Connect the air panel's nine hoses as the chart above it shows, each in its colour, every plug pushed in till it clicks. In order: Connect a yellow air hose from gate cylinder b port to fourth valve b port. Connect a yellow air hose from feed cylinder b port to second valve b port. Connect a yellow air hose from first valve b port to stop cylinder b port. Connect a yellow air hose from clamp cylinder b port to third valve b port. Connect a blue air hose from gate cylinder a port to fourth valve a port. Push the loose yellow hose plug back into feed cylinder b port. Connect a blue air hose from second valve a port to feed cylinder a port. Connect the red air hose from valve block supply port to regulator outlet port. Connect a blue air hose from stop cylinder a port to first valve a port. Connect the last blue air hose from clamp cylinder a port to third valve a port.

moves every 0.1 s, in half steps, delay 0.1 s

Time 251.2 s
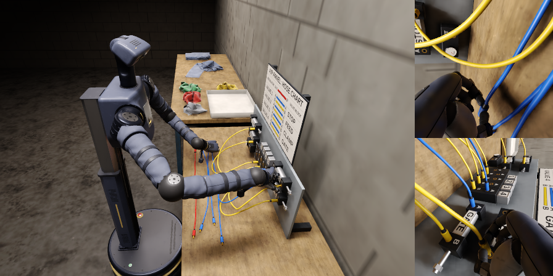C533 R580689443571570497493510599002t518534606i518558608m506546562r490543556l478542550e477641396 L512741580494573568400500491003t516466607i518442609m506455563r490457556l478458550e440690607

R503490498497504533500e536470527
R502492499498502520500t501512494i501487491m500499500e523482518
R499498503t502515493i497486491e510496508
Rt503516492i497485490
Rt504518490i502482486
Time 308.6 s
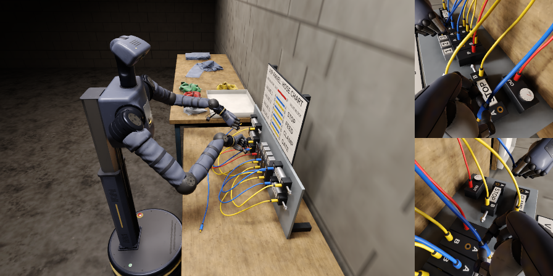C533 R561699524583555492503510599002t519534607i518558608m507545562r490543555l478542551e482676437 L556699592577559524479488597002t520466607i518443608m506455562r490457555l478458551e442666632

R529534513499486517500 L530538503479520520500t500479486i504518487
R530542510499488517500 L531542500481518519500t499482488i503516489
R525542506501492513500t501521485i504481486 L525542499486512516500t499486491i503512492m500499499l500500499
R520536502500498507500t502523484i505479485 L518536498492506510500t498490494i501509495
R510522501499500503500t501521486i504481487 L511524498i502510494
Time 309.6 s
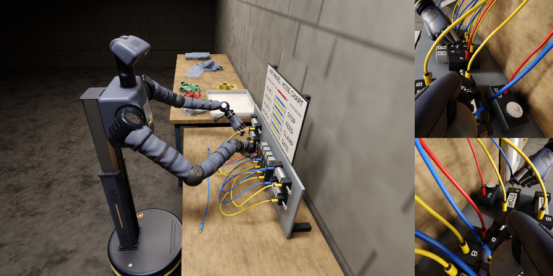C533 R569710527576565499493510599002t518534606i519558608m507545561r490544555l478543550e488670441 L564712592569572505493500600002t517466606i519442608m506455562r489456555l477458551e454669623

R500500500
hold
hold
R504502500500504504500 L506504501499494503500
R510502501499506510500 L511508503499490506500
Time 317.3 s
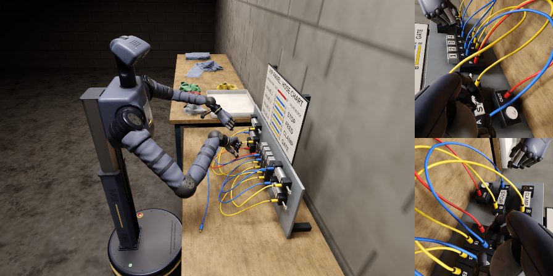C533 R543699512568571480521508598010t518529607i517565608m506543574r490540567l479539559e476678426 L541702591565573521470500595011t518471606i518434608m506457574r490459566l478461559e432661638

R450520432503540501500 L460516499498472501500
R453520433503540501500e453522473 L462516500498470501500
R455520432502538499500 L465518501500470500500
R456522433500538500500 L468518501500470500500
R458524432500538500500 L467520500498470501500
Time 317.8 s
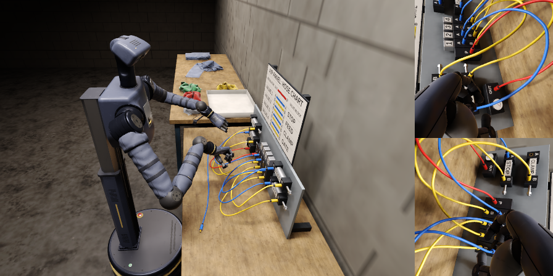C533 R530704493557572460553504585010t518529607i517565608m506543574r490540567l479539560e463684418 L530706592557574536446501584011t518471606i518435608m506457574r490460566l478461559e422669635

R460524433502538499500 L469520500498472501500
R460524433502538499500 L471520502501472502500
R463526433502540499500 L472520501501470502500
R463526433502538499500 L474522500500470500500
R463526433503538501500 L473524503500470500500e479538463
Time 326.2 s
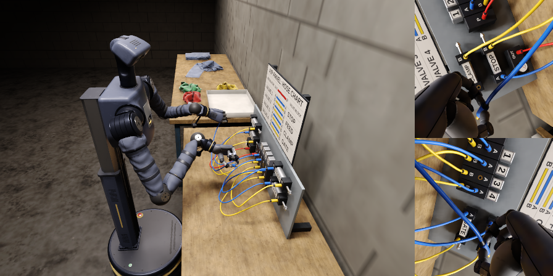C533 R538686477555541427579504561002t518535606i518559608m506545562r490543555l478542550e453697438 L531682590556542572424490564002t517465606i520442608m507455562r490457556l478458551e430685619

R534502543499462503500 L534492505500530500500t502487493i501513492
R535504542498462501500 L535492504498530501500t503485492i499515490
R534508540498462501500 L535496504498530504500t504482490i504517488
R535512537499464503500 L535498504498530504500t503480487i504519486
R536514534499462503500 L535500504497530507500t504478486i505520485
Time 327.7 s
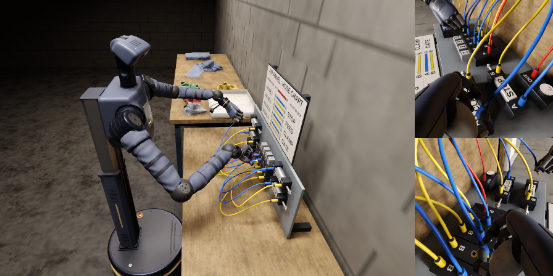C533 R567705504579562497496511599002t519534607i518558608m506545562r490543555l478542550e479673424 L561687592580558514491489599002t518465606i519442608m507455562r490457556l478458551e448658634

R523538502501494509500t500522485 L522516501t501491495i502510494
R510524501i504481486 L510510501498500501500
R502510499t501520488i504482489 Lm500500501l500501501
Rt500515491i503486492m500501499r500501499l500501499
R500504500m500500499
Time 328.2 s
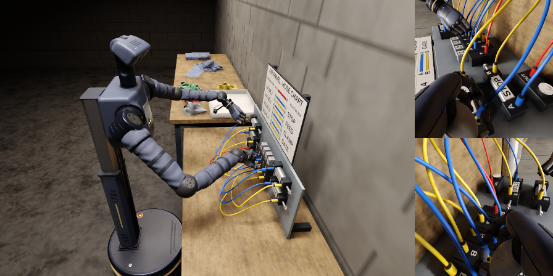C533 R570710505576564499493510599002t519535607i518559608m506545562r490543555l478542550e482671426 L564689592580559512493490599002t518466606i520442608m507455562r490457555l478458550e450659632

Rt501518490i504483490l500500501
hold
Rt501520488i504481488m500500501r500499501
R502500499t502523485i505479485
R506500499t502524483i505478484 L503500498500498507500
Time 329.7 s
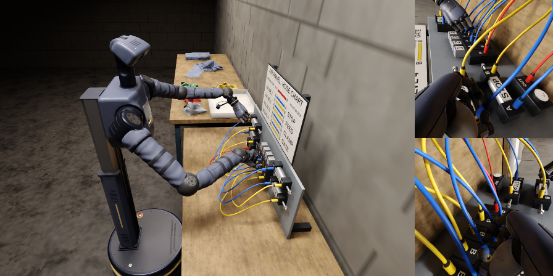C533 R573710505576565500491510599002t519535607i519559609m506545562r490543556l478542551e483670427 L567689592566574515489490599002t518466606i520442608m507455562r490457555l478458551e459656628

R513500501501500502500 L510500501499500503500
R511498503499502510500 L507496500499498510500
R512494500498504520500 L507492500498498520500
R510492501497504525500 L507488500498498523500r500500501l501500500
R509492499497504525500 L506488501498498523500t501488494i501512492
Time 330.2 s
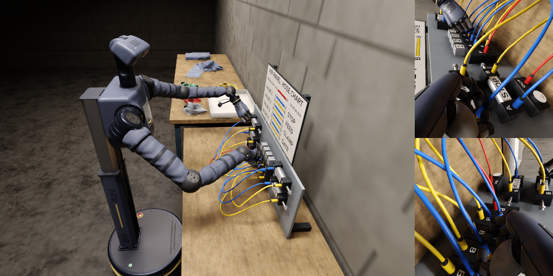C533 R574709505568574499491510599002t519535607i519559609m506545562r490543556l478542551e487667430 L568688592557581514490490599003t519466606i520442608m507455562r490457555l478458551e465653625

R507494500498504515500 L506492501t501486493i502514491
Lt502484491i503516489
Lt502481489i504518488
L502498503t502479487i505520486
Li505520485
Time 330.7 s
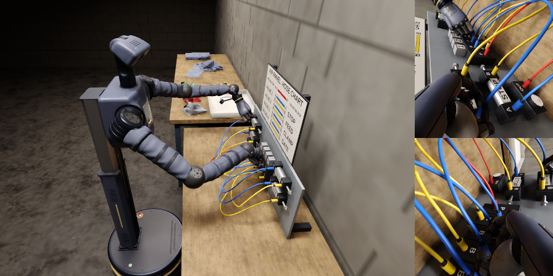C533 R574709505562578497492510599002t519535607i519559609m506545562r490543556l478542551e489665432 L568687592552584514490490599003t519466606i518442608m507455562r490457556l478458551e467652623

L502498503500498500500t502478487
hold
hold
hold
R511500498501498494500 L510500505501502487500
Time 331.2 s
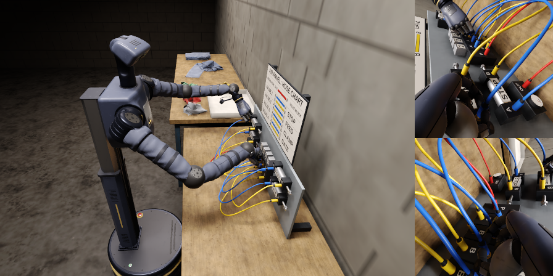C533 R574709505562578497492510599002t519535607i519559609m506545562r490543556l478542551e489665432 L568687592551585514489490599002t519465606i518441608m507455562r490457556l478458551e468652623

R518500496503498489500 L516500507502502477500
R523500495500500486500 L520498509504502472500
R527500495500500486500 L524496511504502472500
R524500497501500490500 L524498511502500480500
hold
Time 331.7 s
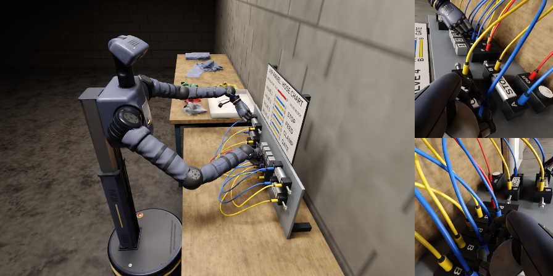C533 R576708505570572499490510599002t520535607i519559609m506545562r490543556l478542551e488666432 L570687592567573515490489599002t522465606i518441608m507455562r490457556l478458551e463656625

hold
Lt497480487i505522485
hold
hold
R506506499t501522486i504479486 L503504505t499482489i504520486
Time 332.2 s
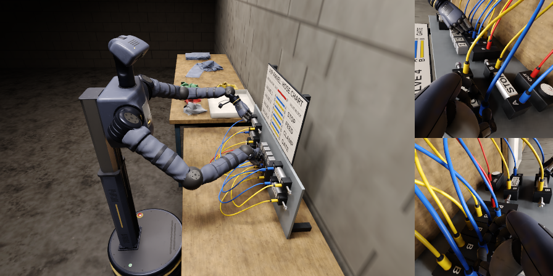C533 R577708505570572500490510599002t520535607i519559609m506545562r490543556l478542551e488666432 L571687592568572515490489599002t522464606i518441608m507455562r490457556l478458551e463656625

R492508503t500510495i502489495 L489506505t498491496i502510495
R479508501t500499500i501500500 L476508503t500501500i500500499
R468508499t500498500i500502500 L468504501i500499500
R471506499i499503499 L471502499t502501499
hold
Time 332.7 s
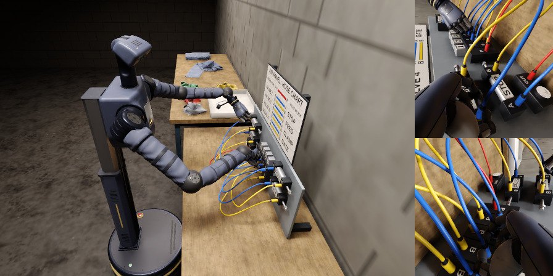C533 R572710505570571499491510599004t519533607i519560609m506545562r490543556l478542551e485668428 L566687592568572515489489599003t522466606i519440608m507455562r490457556l478458551e458656629

Rm500499504r500499504l501498502 Lm500500501
Rt499500499m500498507l500499503 Lt499500500i500499499m500501504r500501502l500501501
Rm500498507r500498507l501498505 Lt497501501m500501506r500500504l501502505
Rm500499507l501499503 Li499499500m500500506r500501504
Rt499500500i499500499m500500505r500501503l500500502 Lt497501500m500500506l500501503
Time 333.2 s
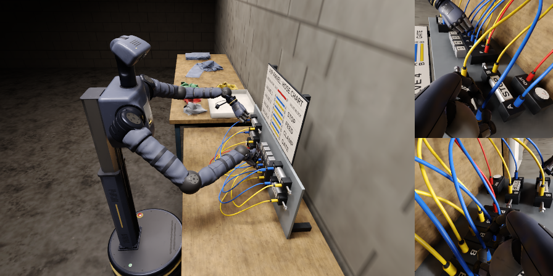C533 R572709505570571499491510599004t518533606i518561608m506543570r490541563l478540556e485668428 L566687592568572515489489599004t520466606i518439607m507456568r490457559l479460555e457656629

Rt499505500i500495499m500501504r500499504l501499504 Lt498495500i500504500m500501506r500502507l500501505
R504502500i500495500r500499503 L500500500t498495500
R504500500t500504500m500500501 Lt499496500i501505500
Rt500497500i501495500l500500501 Lt500499498i501503498r500500501
R506500501t500500499i501496498 L506500501t501490493i502511493m500500498r500500498l501499498
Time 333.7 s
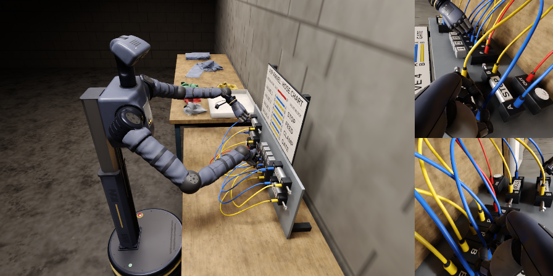C533 R572709505570571499491510599000t518536606i518557608m506543574r490540566l479539560e485668428 L565687592568572515489489599000t518463606i519442608m507457574r490459566l478461559e457656629

R513500501t501510493i503488492m500500497r500500498l500501498 L515500502t502485490i503515490m500500497r500500497
R516500499t502520488i504482487r500500497 L521500503t501487493i502513493m500500497l501500497
R524498497t503522486i505480485m500500497l501500497 L528498506t502485492i503514492m500500497r500500497l500500498
R527500497t502522486m500500497r500500497l501501497 L528500506t501483490i502516490m500500497r500500497l500500498
Ri505480485m500500497r500500497 Lt500481488i500518488m500500497l500500498
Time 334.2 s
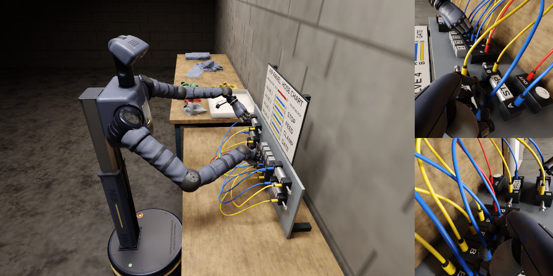C533 R573710505570572499491510599000t519538604i519554606m506543570r490540563l479539557e486668430 L567687593568572515490489599000t519461604i520444606m507457569r490459562l479460556e459656627

Rt501520488i504481487m500500497r500500497l501500498 L519500504t502481487i503519487m500500497r500500497l501499498
Ri504481488m500500497r500500497l500500498 Lt502481488m500500497l500499498
Lm500500497r499500497l500499498
Rm500500497r500501497l500500498 Lm500500497l500500498
R518498498t501519489r500500498l500500498 L517498504i503519488
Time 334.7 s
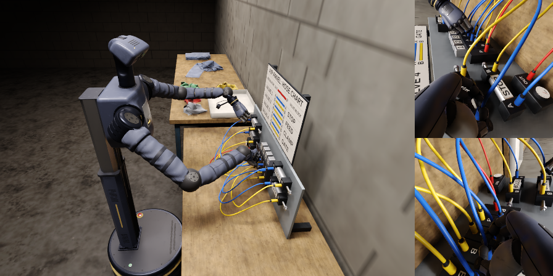C533 R573710505570572499491510599000t519538604i519554606m507544566r490540559l479540553e486668430 L567688593568572515490489599000t519461604i519444606m507456565r490459558l479459553e460657627

R509500499t500512494i502488493m500500501r500500501l500500501 L510498501t501488493i502512493m500500502r500500501l500500501
R500498500500500500500t499500500i500501500m500500506r500500504 L500496500500500500500t499500500i500500499m500500506r500502503l500500503e495490510
R489486502t498492504i498510502m500501508r500500504l500499505 L491482496t499509502i499492501r500500506l501501507
R476468503t498490504i498511502m500500506l500499503 L478464495t499511502i499490501m500500505r500500505l501501506
R461448501t499490504i498510501m500500504r500500502 L463448490t499510502i498491501m499500505
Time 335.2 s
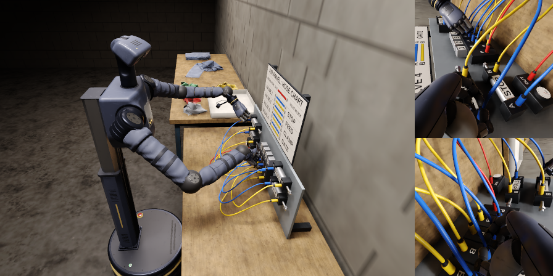C533 R572707505570572499491510599006t518532607i518562608m507544572r490540562l478539556e485668427 L566685592568572514490489599006t518468606i518437607m507457570r490460563l479461558e458654630

R458444498t499496500i499504500r500500502l500500502 L458444493t500504501i499497501r500500502
R474464500i500500499r500500502 L473464495r500500502
Rt500501498i500499500r500500502 Lt500499500
R503502501r500500502l501500502 Li500501500
hold
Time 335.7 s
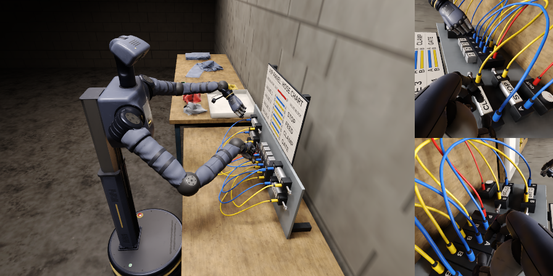C533 R566700505570572499491510599011t517528607i517566608m507543574r490540565l478539559e484666423 L560677591568572515490489599011t518471607i517434608m506457574r490460566l479461559e454652634

R494494499t500495500i500505500 L493494500t499505500i499495500
R472476496t498487501i498513500 L471476499t498513502i498487500
R450460491t498487503i498514503 L448462500i498486502
R432454481t498490502 L430458506t499510502
R422456473i499504502 L419460513
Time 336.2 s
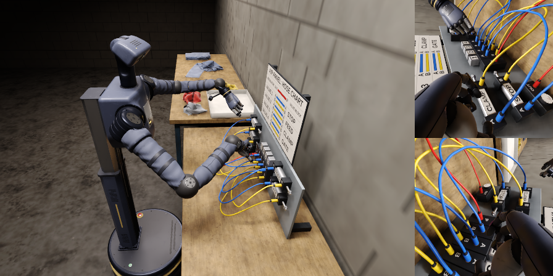C533 R557693503570571499491510599031t515515609i515579610m507543574r490540566l479539560e481665417 L550671591568572515490489599030t516484609i515420610m506457574r490460566l479461559e447648639

R419458468t500498501i500501500 L416462520
R420464467 L415468522
R429472469 L425476523
R443478472 L439482519
R457484477 L453488515
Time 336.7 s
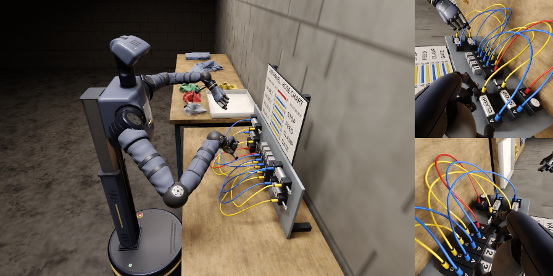C533 R537684495570571499491510599033t515513610i515580610m507543574r490540566l479539560e473662404 L530663597568572515490489599033t516486609i515420610m506457574r490460566l479461559e428637648

R471490483 L467494511
R485496491 L485496507
hold
L501500502
R501500502
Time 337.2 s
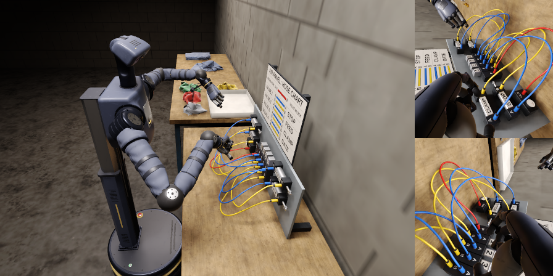C533 R533682493570571499491510599033t515513610i515580610m507543574r490540566l479539560e470661401 L525662598568572515490489599033t516486609i515420610m506457574r490460566l479461559e422632649

hold
hold
hold
hold
hold
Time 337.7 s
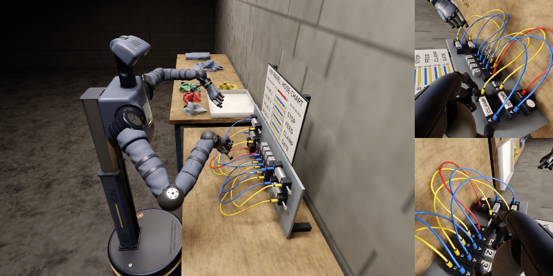C533 R533682493570572499491510599033t515513610i515580610m507543574r490540566l479539560e470661401 L525662598568572515490489599033t516486609i515420610m506457574r490460566l479461559e422632649

hold
hold
hold
hold
hold
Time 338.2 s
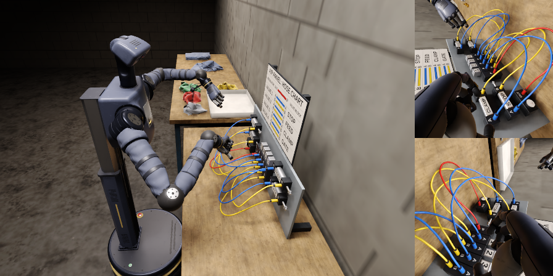C533 R533682493570572499491510599033t515513610i515580610m507543574r490540566l479539560e470661401 L525662598568572515490489599033t516486609i515420610m506457574r490460566l479461559e422632649

done
